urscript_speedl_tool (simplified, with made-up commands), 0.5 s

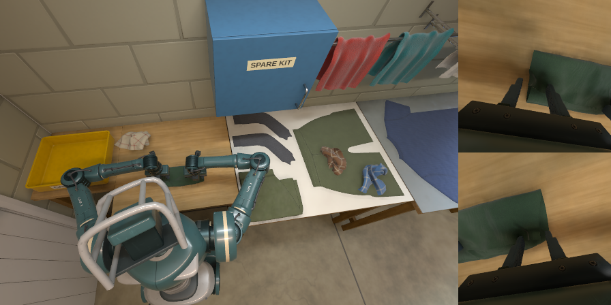R -148 1045 431, -1 100 9, 99 0 10, 42. L -338 1048 430, -2 100 8, 100 1 10, 48. Base. Camera 1080, 2 87 49, 100 -2 0

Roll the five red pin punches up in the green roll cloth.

right: speedl(in_tool([-0.001, 0.000, 0.012, 0.00, 0.00, 0.00]), a=5)
right: rq_move(157)
left: speedl(in_tool([-0.001, 0.000, 0.012, 0.00, 0.00, 0.00]), a=5)
left: rq_move(144)
set_base([0.000, 0.000, 0.000])
